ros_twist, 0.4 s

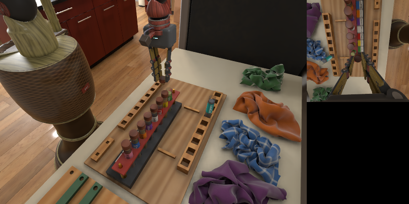R 611 -30 203, 5 -2 -100, -98 20 -6, 24. Camera 759 -543 595, -25 67 -70, 95 31 -4

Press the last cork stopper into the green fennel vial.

twist: {linear: {x: 0.047, y: -0.011, z: -0.020}, angular: {x: 0.00, y: 0.00, z: 0.00}}
gripper: {position: 0.015}
